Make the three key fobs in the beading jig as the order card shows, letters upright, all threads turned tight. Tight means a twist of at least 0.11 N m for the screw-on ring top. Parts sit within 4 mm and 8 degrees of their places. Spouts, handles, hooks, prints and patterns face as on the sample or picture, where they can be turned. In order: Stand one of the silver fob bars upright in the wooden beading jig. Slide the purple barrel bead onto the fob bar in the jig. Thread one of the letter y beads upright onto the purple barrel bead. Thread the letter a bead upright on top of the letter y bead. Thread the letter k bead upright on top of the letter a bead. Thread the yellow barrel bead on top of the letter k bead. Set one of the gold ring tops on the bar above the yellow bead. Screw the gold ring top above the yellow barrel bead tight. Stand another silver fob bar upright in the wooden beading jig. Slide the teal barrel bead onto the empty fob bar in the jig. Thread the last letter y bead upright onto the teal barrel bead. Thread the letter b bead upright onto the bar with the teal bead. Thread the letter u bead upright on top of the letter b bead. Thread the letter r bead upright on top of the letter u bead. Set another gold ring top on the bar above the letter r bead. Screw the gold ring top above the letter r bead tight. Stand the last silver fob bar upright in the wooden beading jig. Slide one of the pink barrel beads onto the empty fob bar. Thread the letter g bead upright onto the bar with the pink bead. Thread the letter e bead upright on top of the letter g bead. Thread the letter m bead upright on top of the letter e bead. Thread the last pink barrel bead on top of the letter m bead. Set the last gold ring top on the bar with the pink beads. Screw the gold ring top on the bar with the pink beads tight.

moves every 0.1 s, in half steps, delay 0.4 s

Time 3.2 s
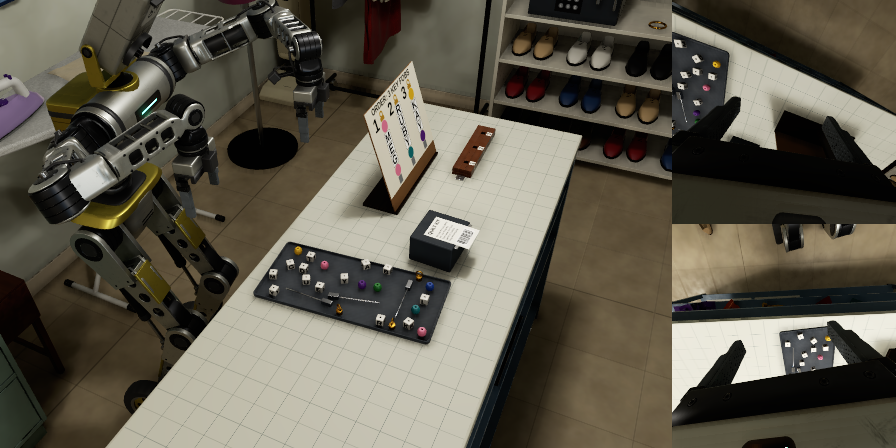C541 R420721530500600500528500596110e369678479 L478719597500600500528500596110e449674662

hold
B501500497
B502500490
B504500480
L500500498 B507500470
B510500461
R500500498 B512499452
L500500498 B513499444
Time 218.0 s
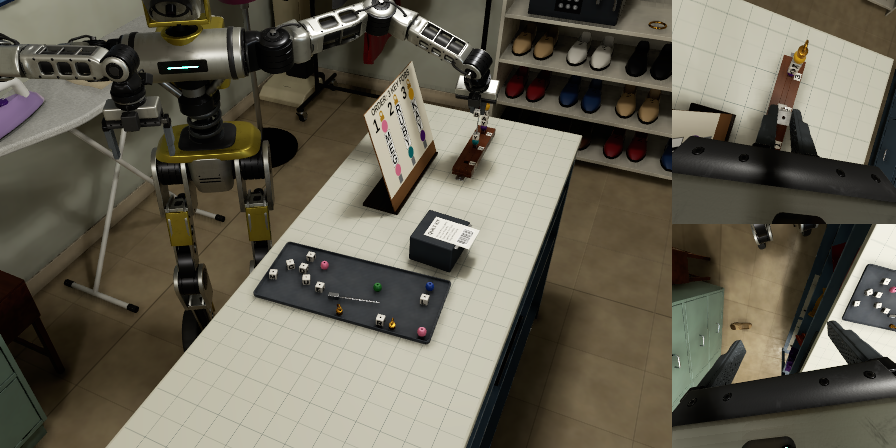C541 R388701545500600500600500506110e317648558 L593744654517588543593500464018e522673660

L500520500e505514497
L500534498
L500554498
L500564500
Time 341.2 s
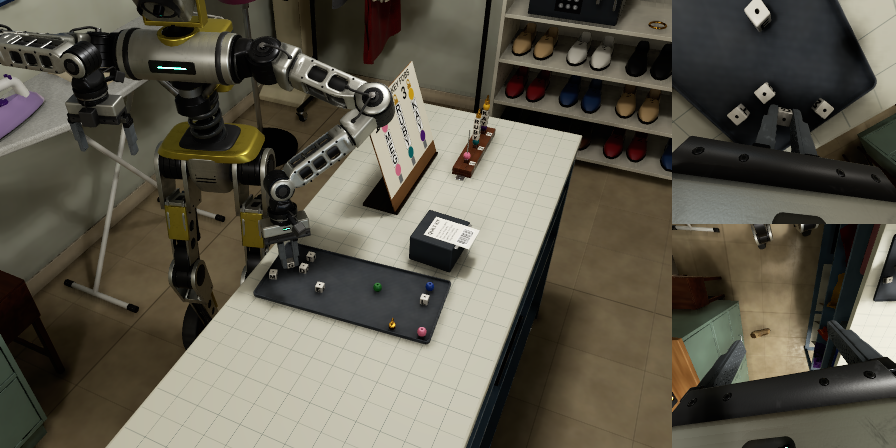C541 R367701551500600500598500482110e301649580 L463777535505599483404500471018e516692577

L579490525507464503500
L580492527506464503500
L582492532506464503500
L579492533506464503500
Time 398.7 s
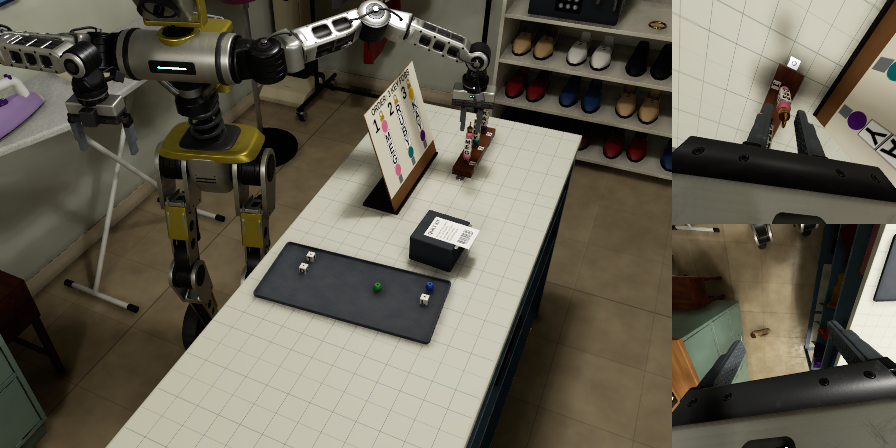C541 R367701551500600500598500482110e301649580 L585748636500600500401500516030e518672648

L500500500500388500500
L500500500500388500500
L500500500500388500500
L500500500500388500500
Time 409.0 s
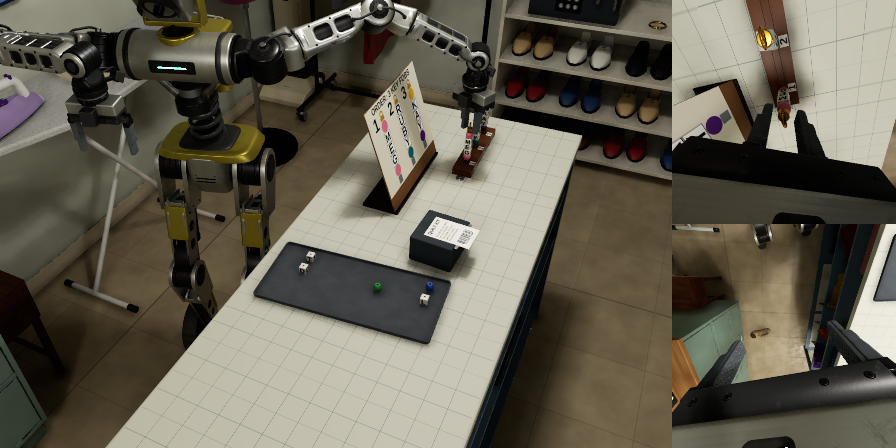C541 R367701551500600500598500482110e301649580 L586748636500600500570500428030e519665642

hold
L500500500500500500479
hold
hold
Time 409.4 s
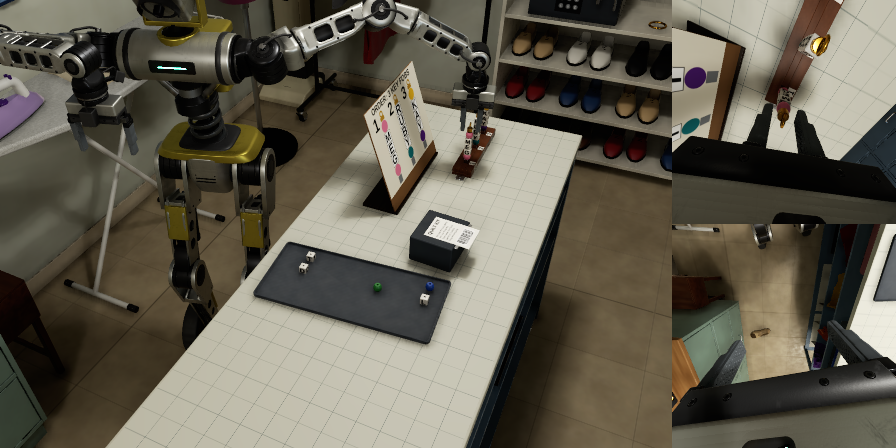C541 R367701551500600500598500482110e301649580 L586748636500600500597500475030e520662639

hold
L498500500500508500500
L498500500500548500500
L500500500500590500500
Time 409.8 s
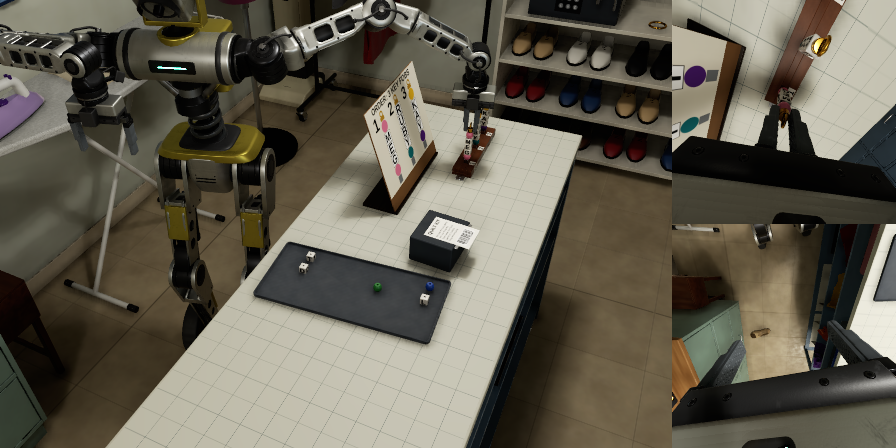C541 R367701551500600500598500482110e301649580 L586748636500600500597500476014e520662639

L500500500500608500500e498518522
L500500500500610500500
L500500502500612500500
L500500500500612500500
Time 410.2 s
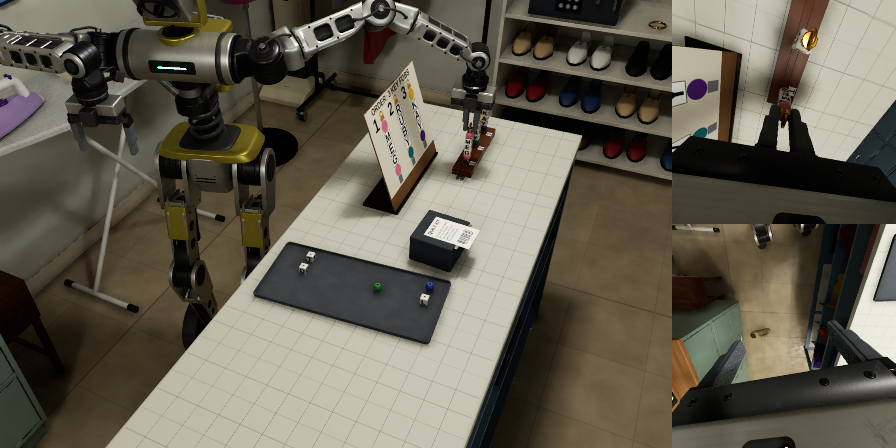C541 R367701551500600500598500482110e301649580 L585748636500600500588500453014e520663640

L500500500500612500500
L500500500500612500500
L500500500500612500500
L500500500500612500500
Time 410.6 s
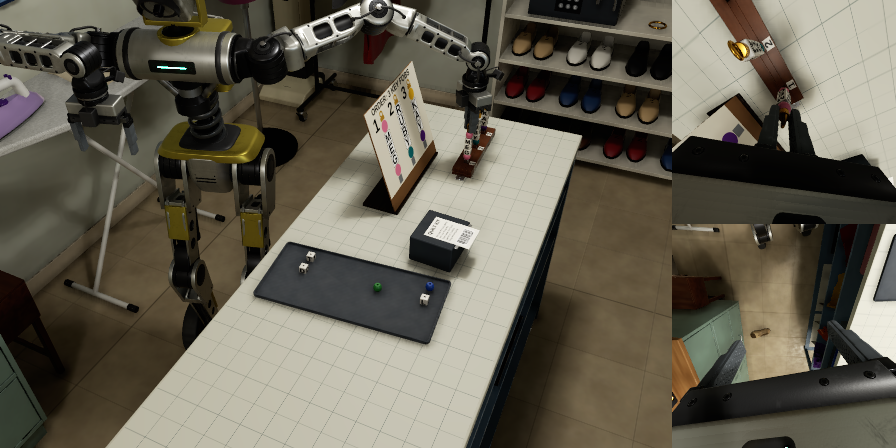C541 R367701551500600500598500482110e301649580 L586748636500600500525500403014e519666644

L500500502500612500500
L500500500500612500500
L500500500500612500500
L500500500500610500500e494516511
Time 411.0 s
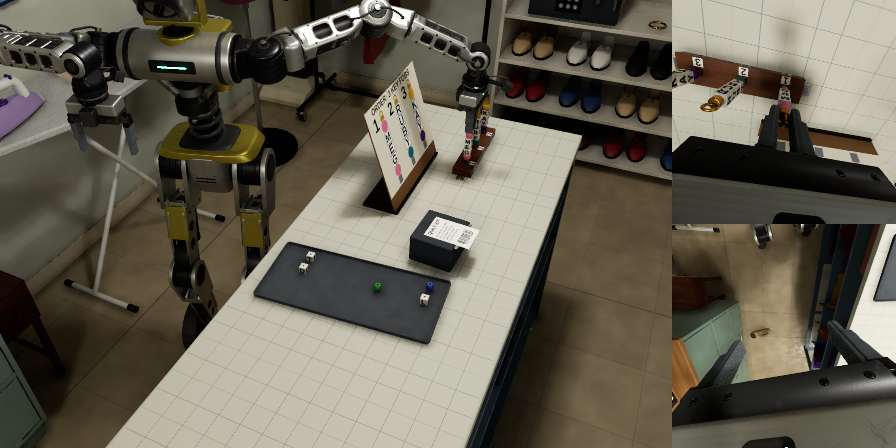C541 R367701551500600500598500482110e301649580 L586748636500600500445500417014e518668646

L500500500500606500500
L500500500500594500516
L500500500500556500500
L500500500500520500500
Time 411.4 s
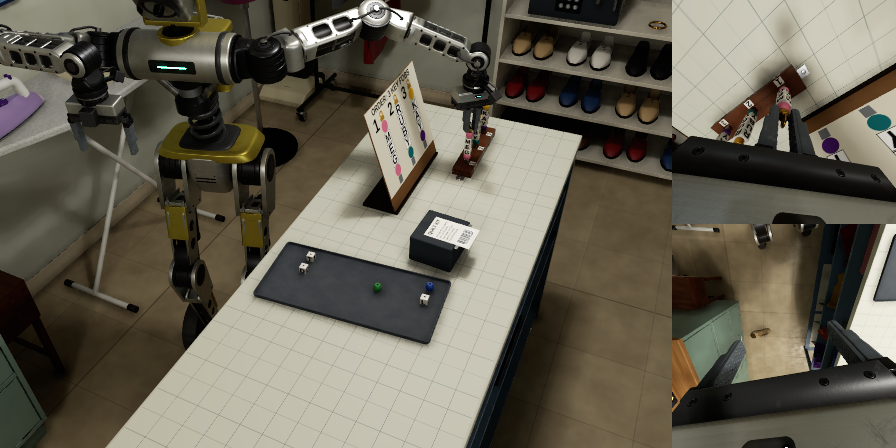C541 R367701551500600500598500482110e301649580 L585748636500600500401500485014e518671648

hold
hold
hold
L500500500500452500500
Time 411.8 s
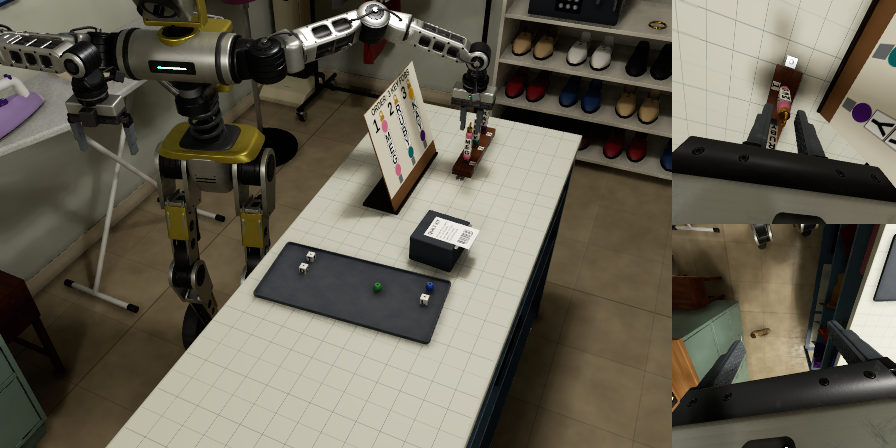C541 R367701551500600500598500482110e301649580 L586748636500600500408500539030e517673649

L500500500500406500500
L500500500500390500500
L500500500500388500500
L500500500500388500500
L500500500500388500500
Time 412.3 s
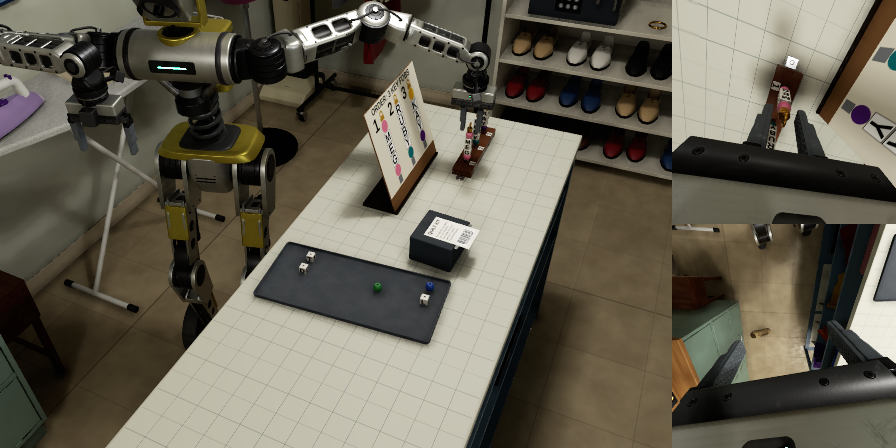C541 R367701551500600500598500482110e301649580 L586748636500600500404500526030e518673649

L500500500500388500500e501492496
L500500500500388500500
L500500500500388500500
L500500500500388500500
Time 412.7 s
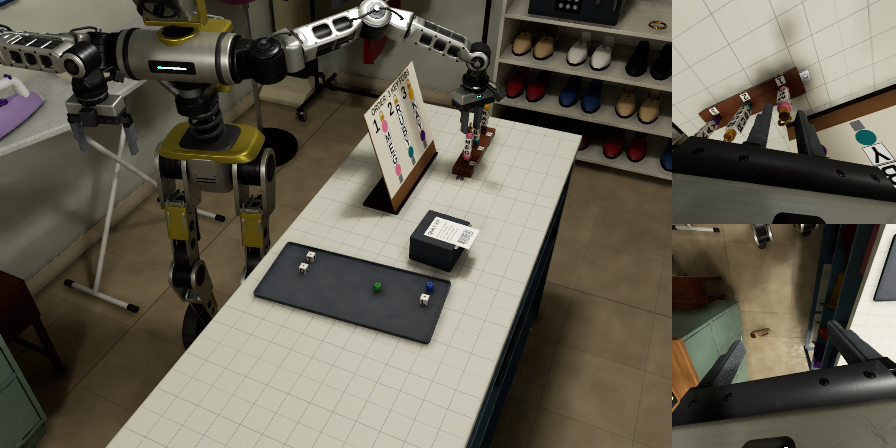C541 R367701551500600500598500482110e301649580 L585748636500600500416500446030e518670647

L500500500500388500500
L500500500500388500500
L500500500500388500500
L500500500500390500500
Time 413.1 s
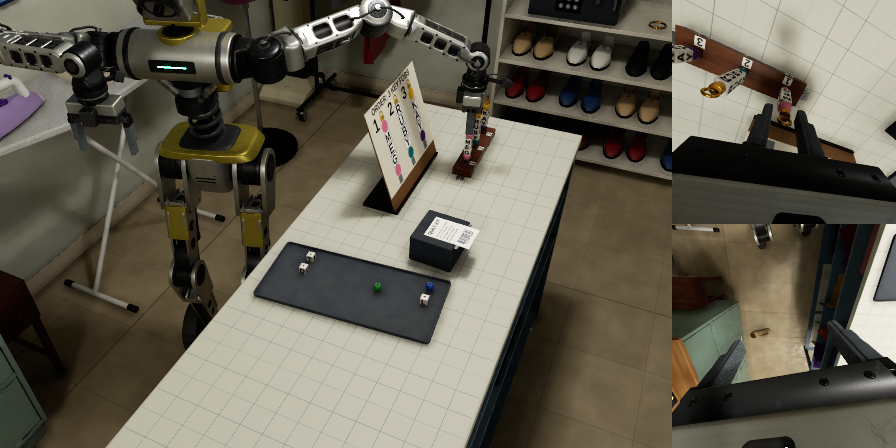C541 R367701551500600500598500482110e301649580 L586748636500600500483500401030e519668645

L500498500500402500500e504492489
L500498500500418500500
L500500500500452500500
L500500500500482500500
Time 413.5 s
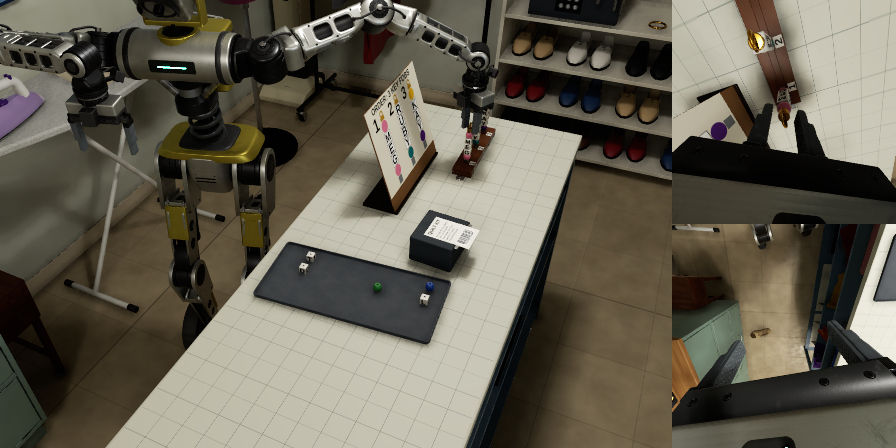C541 R367701551500600500598500482110e301649580 L585748636500600500562500422030e519664642

hold
L500500500500500500479
hold
hold
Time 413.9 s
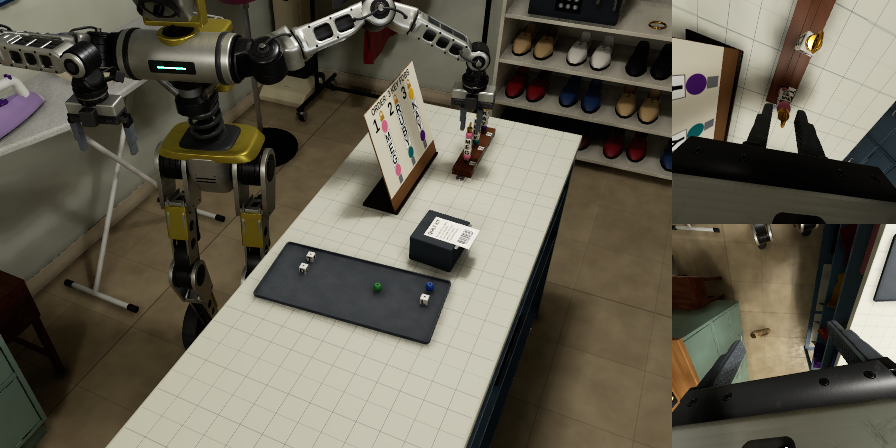C541 R367701551500600500598500482110e301649580 L585748636501600500595500469030e520663640

hold
L500500500500508500500
L500500500500548500500
L500500500500590500500
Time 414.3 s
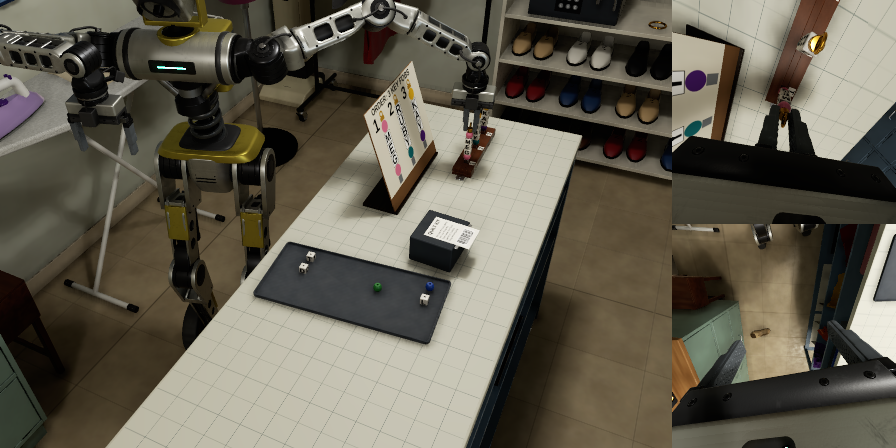C541 R367701551500600500598500482110e301649580 L586748636501600500596499471014e520663640

L500500500500608500500
L500500500502610500500
L500500500502612500500
L500500500500612500500
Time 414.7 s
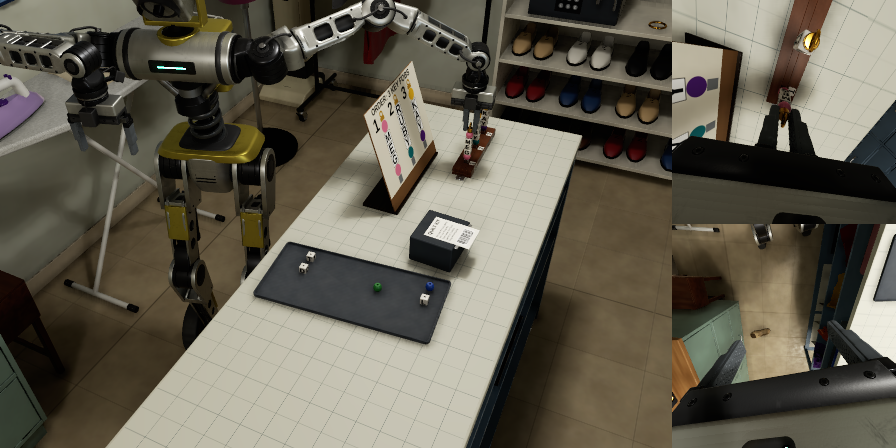C541 R367701551500600500598500482110e301649580 L586748636501600500590499457014e520663641

L500500502500612500500e496520520
L500500502500612500500
L500500500500612500500
L500500500500612500500
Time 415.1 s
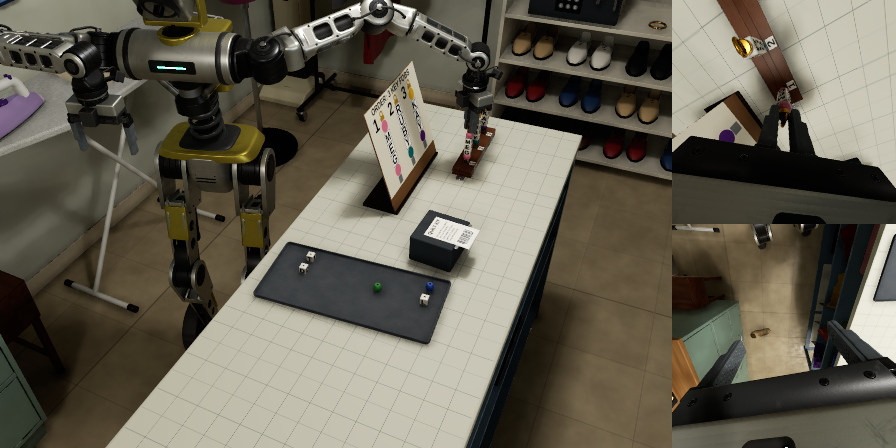C541 R367701551500600500598500482110e301649580 L586748636500600500530500405014e519665643

L500500500500612500500
L500500500500612500500
L500500500500612500500
L500500500500610500500
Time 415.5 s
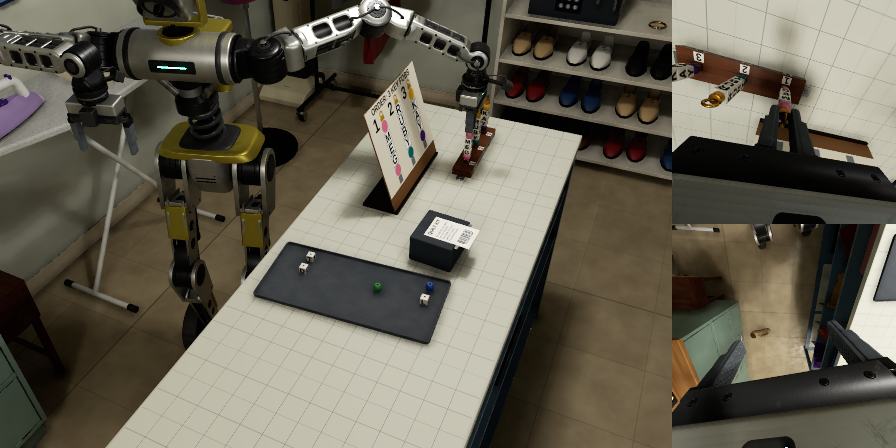C541 R367701551500600500598500482110e301649580 L585748636500600500449500414014e518669647

L500500500500600500500
L500500500500582500516
L500500500500548500500
L500500500500518500500
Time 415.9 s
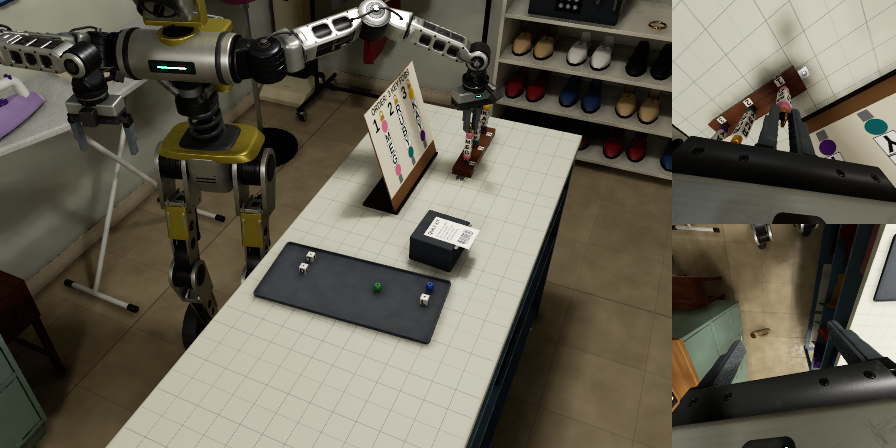C541 R367701551500600500598500482110e301649580 L586748636500600500402500480014e518671648

hold
hold
hold
L500500500500452500500
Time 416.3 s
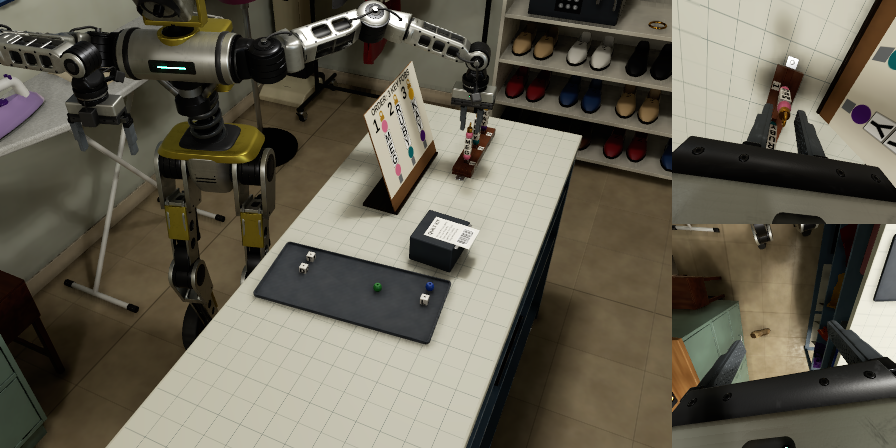C541 R367701551500600500598500482110e301649580 L586748636500600500407500538030e517673649

L500500500500406500500
L500500500500390500500e501492496
L500500498500390500500
L500500500500388500500
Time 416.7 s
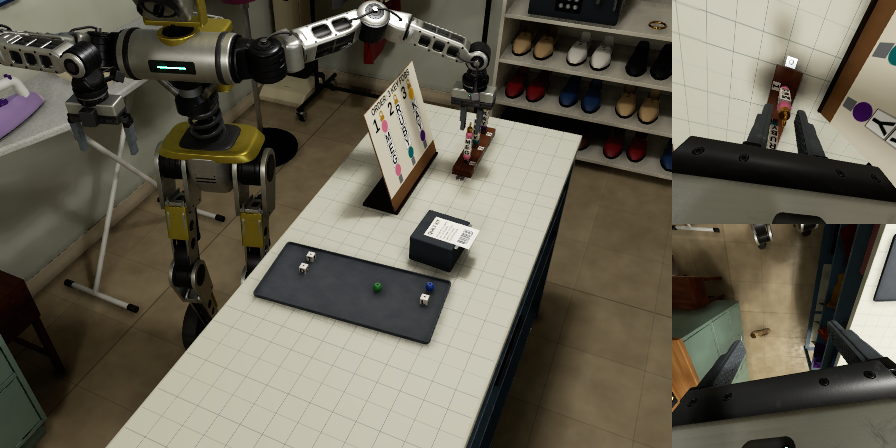C541 R367701551500600500598500482110e301649580 L586748636500600500406500535030e517673649

L500500500500388500500
L500500500500388500500
L500500500500388500500
L500500500500388500500e501492494
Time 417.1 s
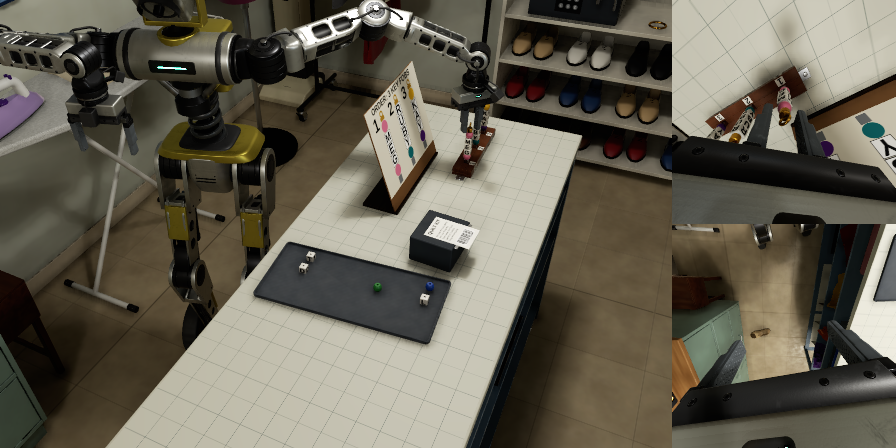C541 R367701551500600500598500482110e301649580 L586748636500600500410500456030e518671648

L500500500500388500500
L500500500500388500500
L500500500500388500500
L500500500500388500500
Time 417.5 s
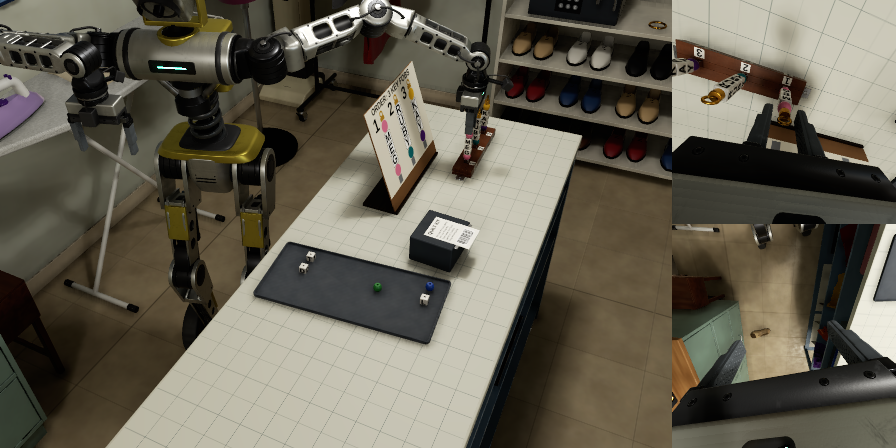C541 R367701551500600500598500482110e301649580 L586748636500600500473500404030e519668646

L500500500500390500500
L500500500500398500500
L500500500500412500500
L500500500500446500500
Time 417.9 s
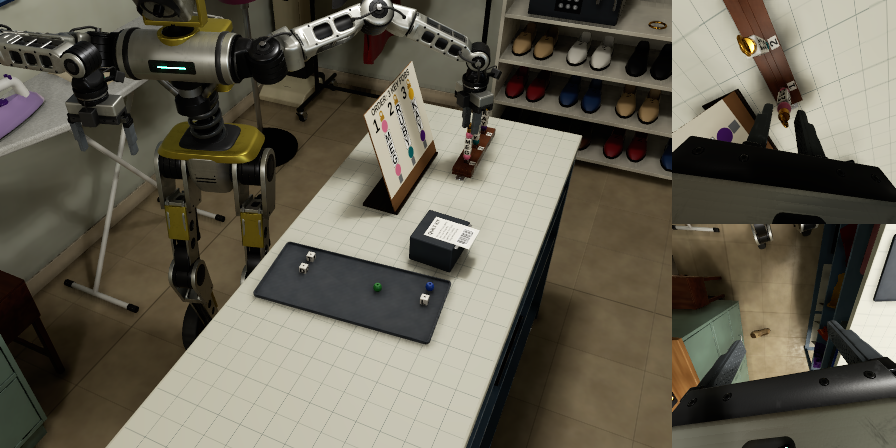C541 R367701551500600500598500482110e301649580 L586748636500600500553500415030e519666643

L500500500
hold
L500500500500502500479
L500500500
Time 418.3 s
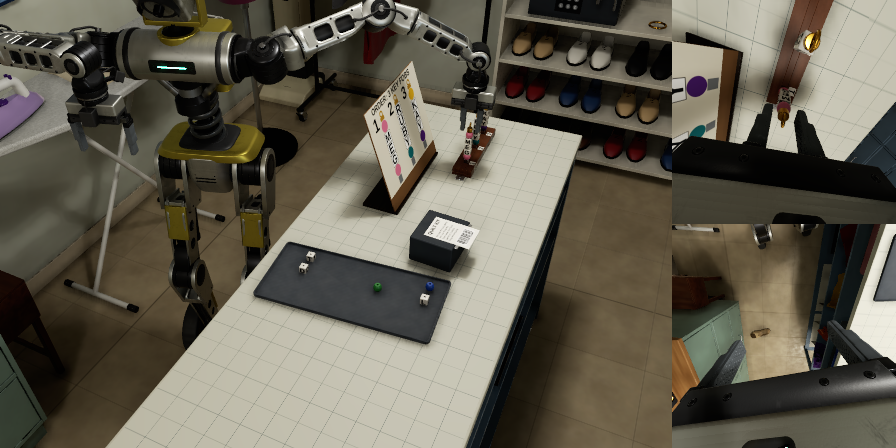C541 R367701551500600500598500482110e301649580 L586748636500600500595500470030e520663640

hold
hold
L500500500500508500500
L500500500500546500500
